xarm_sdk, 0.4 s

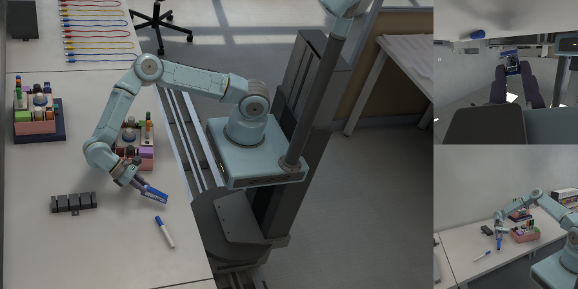R 500 225 66, -72 51 -48, -48 -86 -18, 19. Base. Camera 774 1285 1313, -32 -67 -67, -95 28 16
arm.set_servo_cartesian([500.2, 224.8, 66.4, -159.0, 59.2, -11.3])
arm.set_gripper_position(223)
base.move(0.0, 0.0, 0.0)

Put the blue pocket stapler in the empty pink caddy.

arm.set_servo_cartesian([506.4, 194.6, 116.3, -140.8, 32.5, 14.1])
arm.set_gripper_position(6)
base.move(0.0, 0.2, 0.0)
